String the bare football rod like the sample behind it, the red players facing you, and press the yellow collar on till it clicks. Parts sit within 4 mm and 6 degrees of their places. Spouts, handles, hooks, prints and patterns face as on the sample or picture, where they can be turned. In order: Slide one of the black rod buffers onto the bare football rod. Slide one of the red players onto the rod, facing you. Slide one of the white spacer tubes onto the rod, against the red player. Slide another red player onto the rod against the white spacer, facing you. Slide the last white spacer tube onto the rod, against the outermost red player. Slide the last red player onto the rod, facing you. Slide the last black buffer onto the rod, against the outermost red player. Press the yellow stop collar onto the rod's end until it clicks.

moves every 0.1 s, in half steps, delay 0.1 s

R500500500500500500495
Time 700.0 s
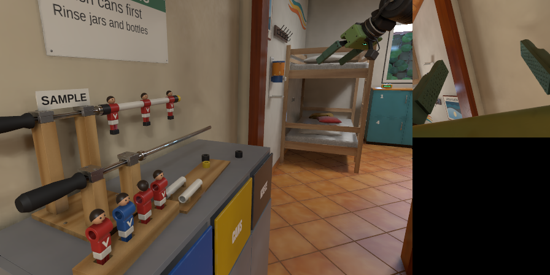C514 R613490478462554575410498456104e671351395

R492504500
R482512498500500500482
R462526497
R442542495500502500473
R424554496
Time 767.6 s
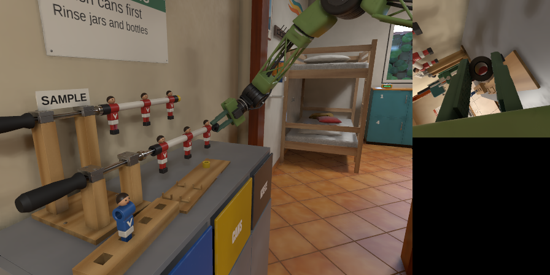C514 R507553497423551461549586517027e613442460

R496498500445536473500
R498498502453532477500
R500496502470520485500
R498498502486508494500
R498500500
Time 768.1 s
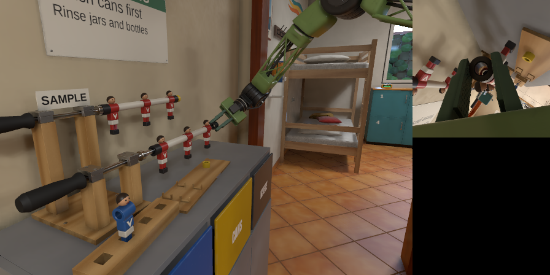C514 R507553498423551461563572470027e613442460

R500502500500500500500
hold
R498500494
R494500484
R490500478
R489500476
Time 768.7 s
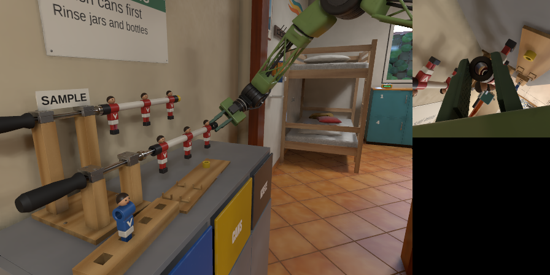C514 R506553496423551461563571468027e612442460

R489500476
R489500476
R481500468
R475500451
R475500451
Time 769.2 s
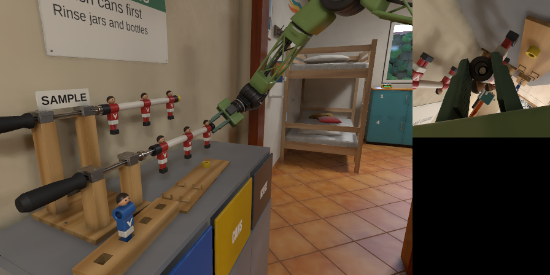C514 R502553489423551461563571468027e609440456

R483500464502500500519
R492500480
R496500492
hold
hold
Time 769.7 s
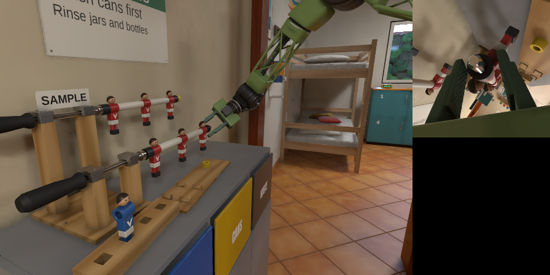C514 R498553480423551462563571469046e606438450

hold
hold
hold
hold
hold
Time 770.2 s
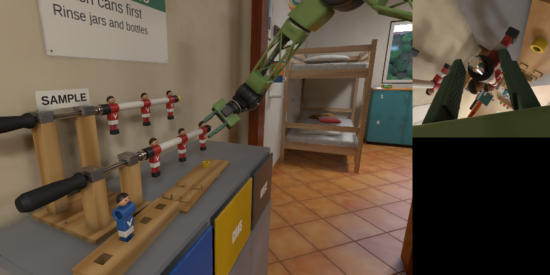C514 R498553481423551461563571469046e606438450

R510492500
R522482498
R532470493504500508500
R536468485510500518500
R533482463518500522500
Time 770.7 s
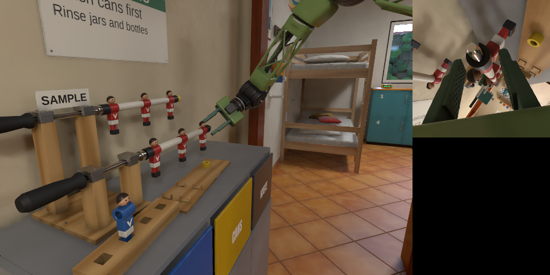C514 R502550480422550462561573469046e609433450

R527500441522500521500
R514518432524500517500
R509536436528498511497
R497552444530498503500
R485562454530496497500
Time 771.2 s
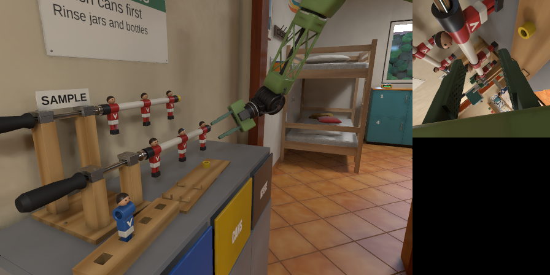C514 R509551465414542472547587487045e608425444

R483562470532494491500
R488552482536492487500
R494528490544480495500
R496510496554468507500
R498504500560460513500
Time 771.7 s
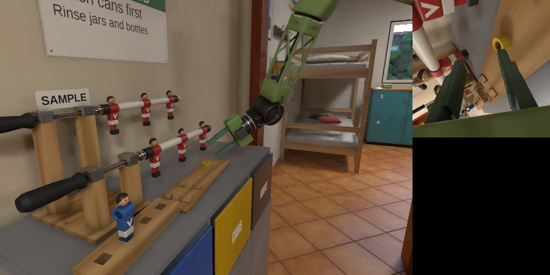C514 R505565457418554481550583522043e600428437

R498502498562458515500
R498504498564458515500
R500504500564456515500
R500502500564456515500
R500502500564456515500
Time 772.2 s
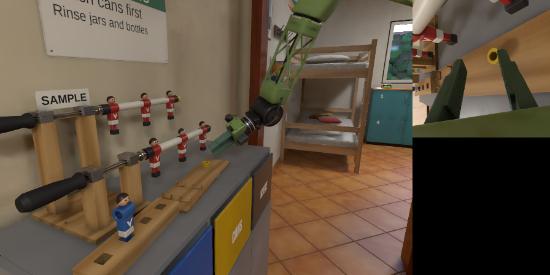C514 R505566457418555481519556581043e600429437

R498502498562458515500
R498502498556462513500
R498504498546468511500
R500502500528482507500
R500500500510494502500
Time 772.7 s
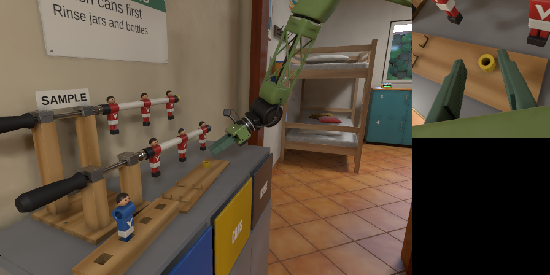C514 R505567457419555481483508598043e599430437

hold
R500500500500500500500
hold
hold
hold
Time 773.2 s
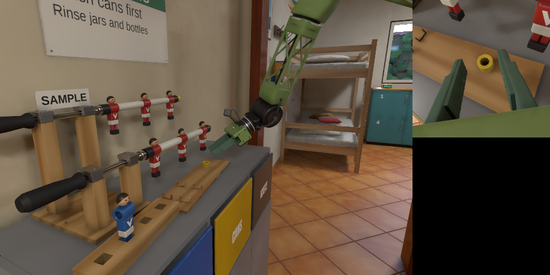C514 R505567457419555481477500597043e599430437

hold
hold
R492512498
R484524496
R476534497
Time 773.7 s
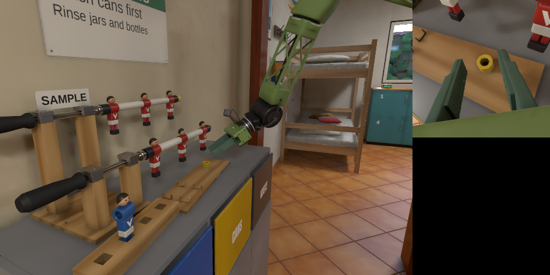C514 R504568457418555481477500597043e599431437

R476538495
R478536494
R484526496
R492514498
hold
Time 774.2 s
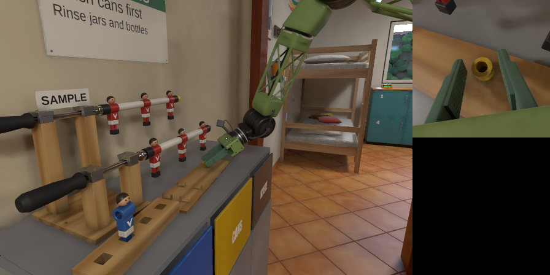C514 R498577456419555481477500597043e593440436

hold
R502498500500500502471
hold
R500500500
hold
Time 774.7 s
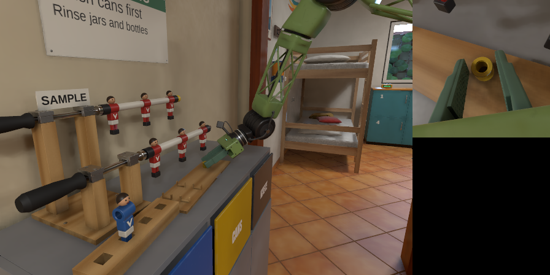C514 R498577456418554481477500597031e593440436

hold
hold
hold
hold
hold
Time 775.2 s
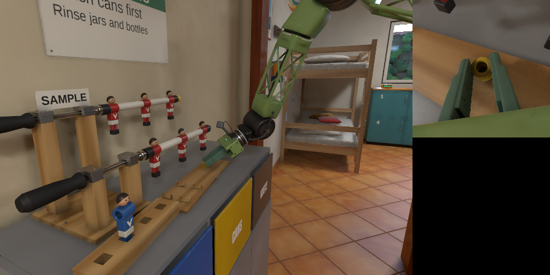C514 R498577455418554481477500597024e593440436

R502490502
R506478504498500498500
R520474512492504496500
R535478523484510494500
R537476547476516493500
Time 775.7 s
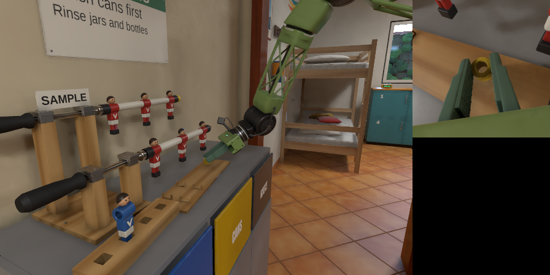C514 R500573457419555481479503598024e595437437

R534468569472518491500
R528464583470518491500
R524462589470520491500
R522462592470520489500
R522462590470520489500
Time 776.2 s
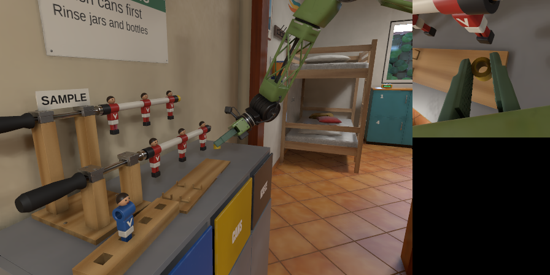C514 R509565476420556480497530595024e606432447

R516462586470520491500
R508462578470520491500
R491470554472522489500
R479480528470524489500
R480492510460530487500
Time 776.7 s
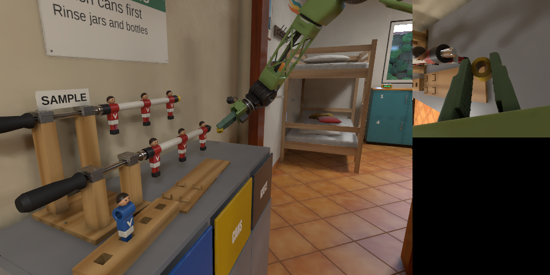C514 R512555497422559478519555582024e614431455

R490498504448540485500
R496498500442544485500
R496498498440546483500
R496500500438548483500
R496500500438548483500
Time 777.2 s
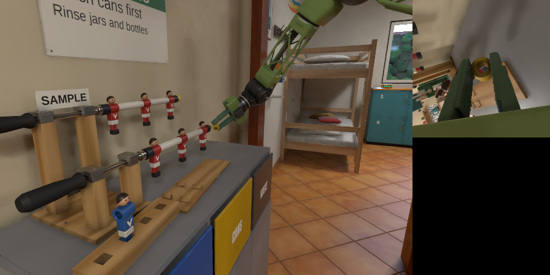C514 R508553499422559478551579534024e614432455

R498500500440546483500
R498500500450538485500
R496500500462528489500
R496500500480516494500
hold
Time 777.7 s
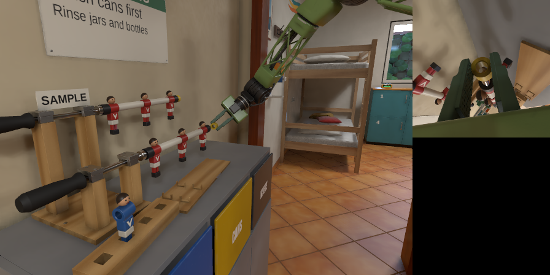C514 R508553499423559478563573475024e613433455

R500498498
hold
hold
hold
hold
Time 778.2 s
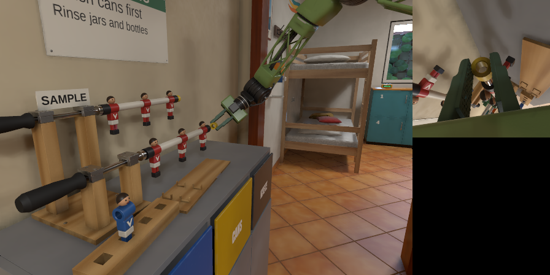C514 R507553499422559479563571468024e613433455

R500500500498500500500
hold
hold
hold
hold
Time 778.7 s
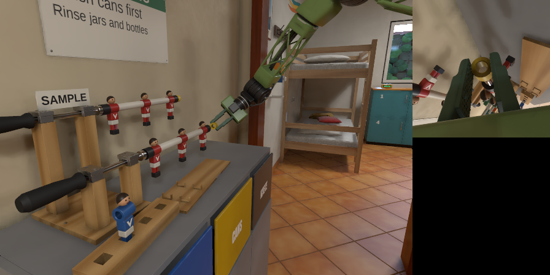C514 R507553499422559478563571468024e613433455

R496500492
R492500482
R487500474
R487500474
R487500476
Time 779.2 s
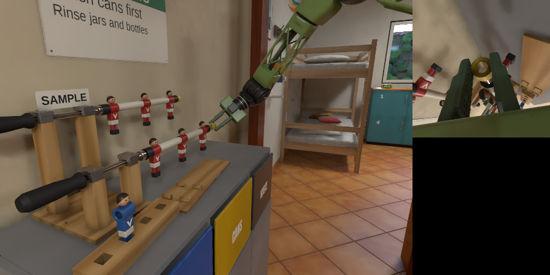C514 R506553495422559478563571468024e612432453

R488500478
R487500474
R485500470
R487500476
R492500484502502500500
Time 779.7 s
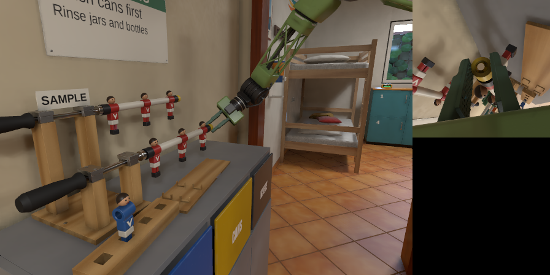C514 R502553488422559478563571468024e609431449

R494500488
R494500486
R492500484498498500500
R490500480
hold
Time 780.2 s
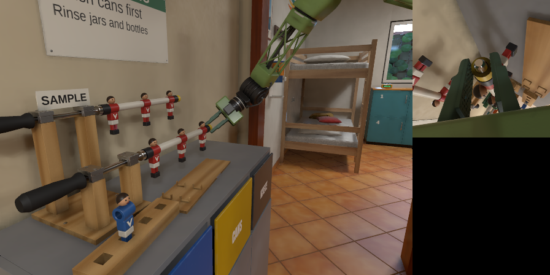C514 R501553487422560480563571468024e608429447

hold
R494500488
R498500494
R500500498
R500500500
R500500500
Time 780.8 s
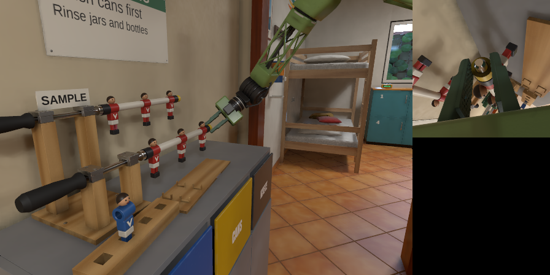C514 R501553487422560480563571468024e608430447

hold
hold
R498500498498500500521
hold
R500500500
hold
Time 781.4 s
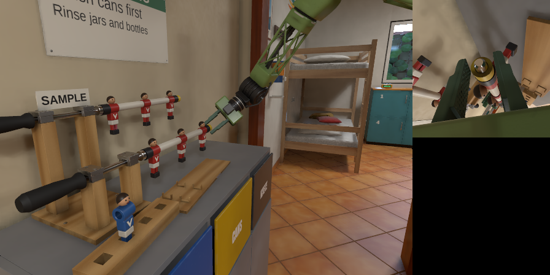C514 R501553486423560479563570468039e608430447

hold
hold
R504498502
R510492506
R524482509500500500505
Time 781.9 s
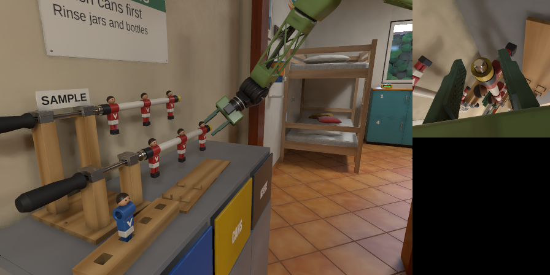C514 R502553487423560479563570467045e608430448

R540474515
R552468517500498500520
R554468517
R546474513500500500513
R532484507
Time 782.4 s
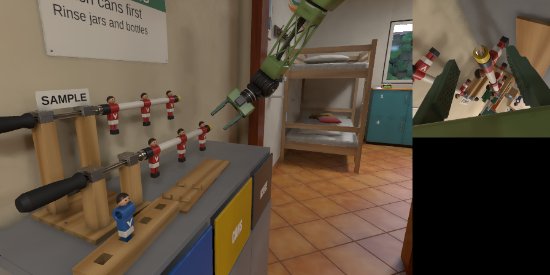C514 R513546491423560479563571468065e616422450

R516492502
R506498500
hold
hold
hold
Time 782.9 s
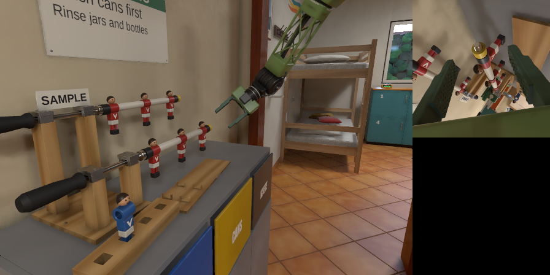C514 R517543492423560479563571468070e619419450

hold
hold
hold
hold
hold
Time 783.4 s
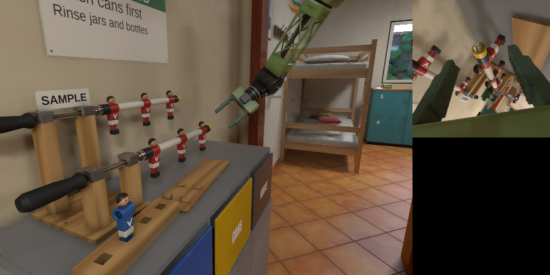C514 R517543492423560479563571468070e619419450

hold
hold
hold
hold
hold
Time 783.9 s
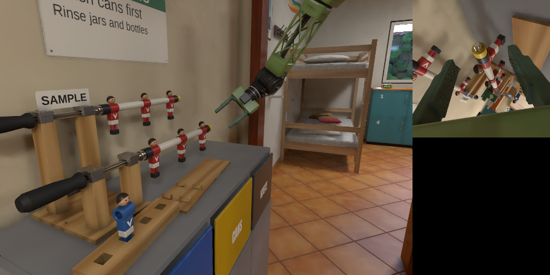C514 R517543492423560479563571468070e619419450

done
